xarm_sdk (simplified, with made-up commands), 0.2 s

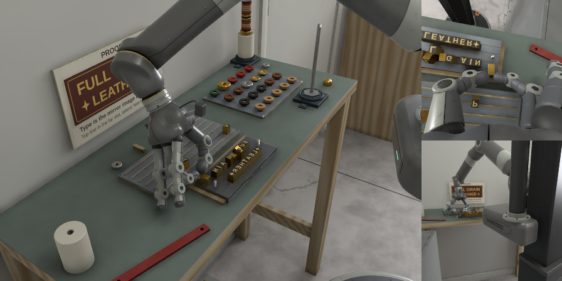R 565 137 32, -50 17 -85, 25 97 5, 7, tips 0 -17 158, 30 115 164, 0 13 159, -30 110 169. Base. Camera 333 833 631, 23 -79 -57, -97 -26 -3
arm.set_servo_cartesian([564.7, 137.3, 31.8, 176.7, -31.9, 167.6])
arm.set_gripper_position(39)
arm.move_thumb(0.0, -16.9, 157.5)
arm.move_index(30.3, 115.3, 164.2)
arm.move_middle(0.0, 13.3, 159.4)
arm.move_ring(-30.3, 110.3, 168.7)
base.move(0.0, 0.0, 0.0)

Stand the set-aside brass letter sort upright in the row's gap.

arm.set_servo_cartesian([564.9, 137.4, 32.5, 176.6, -31.0, 167.6])
arm.set_gripper_position(0)
arm.move_thumb(0.0, -14.4, 156.1)
arm.move_index(30.3, 107.3, 169.2)
arm.move_middle(0.0, 9.2, 157.3)
arm.move_ring(-30.3, 109.5, 169.3)
base.move(-0.1, 0.0, 0.0)
